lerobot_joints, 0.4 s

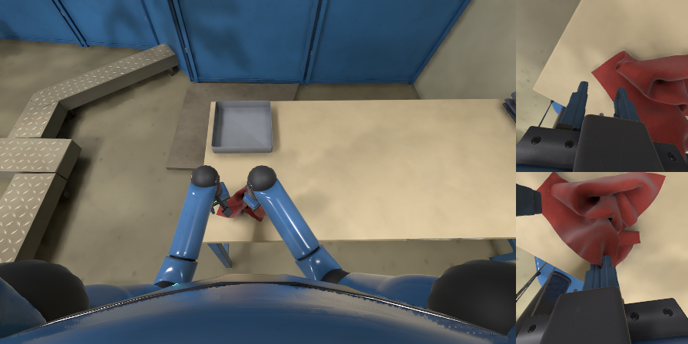R joints -34 3 103 -1 -99 -13, 416 1 912, 12 5 -99, 72 -69 5, 4. L joints -11 -2 102 1 -99 39, 418 144 873, 2 -2 -100, 47 -88 2, 39. Torso joints 776. Base. Head 0 60. Camera 96 0 1685, 50 0 -87, 0 -100 0
{"right_j1.pos": -33.5, "right_j2.pos": 3.2, "right_j3.pos": 103.1, "right_j4.pos": -1.3, "right_j5.pos": -99.3, "right_j6.pos": -13.2, "right_grip.pos": 4, "left_j1.pos": -11.4, "left_j2.pos": -2.4, "left_j3.pos": 102.5, "left_j4.pos": 0.8, "left_j5.pos": -99.0, "left_j6.pos": 39.4, "left_grip.pos": 42, "t1.pos": 776.1, "forward.pos": 0.0, "left.pos": 0.0, "turn_left.pos": 0.0, "pan.pos": 0.0, "tilt.pos": 60.1}

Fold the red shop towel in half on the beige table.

{"right_j1.pos": -33.6, "right_j2.pos": 3.2, "right_j3.pos": 103.2, "right_j4.pos": -1.3, "right_j5.pos": -99.3, "right_j6.pos": -13.2, "right_grip.pos": 6, "left_j1.pos": -12.5, "left_j2.pos": -1.0, "left_j3.pos": 94.5, "left_j4.pos": 0.0, "left_j5.pos": -93.2, "left_j6.pos": 38.4, "left_grip.pos": 42, "t1.pos": 776.1, "forward.pos": 0.0, "left.pos": -0.2, "turn_left.pos": 0.0, "pan.pos": -0.1, "tilt.pos": 60.1}
